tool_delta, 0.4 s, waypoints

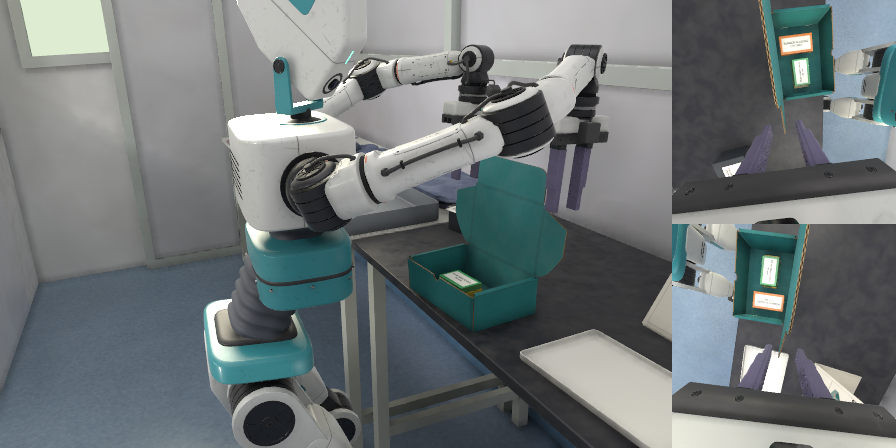R 413 335 1026, -8 100 -4, 90 9 42, 44. L 288 334 1297, -8 100 -4, -90 -9 -42, 44. Base. Camera 575, -2 32 95, 100 5 0

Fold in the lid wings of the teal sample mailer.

R497500537500500506500 L504499540500500500500 B500500500
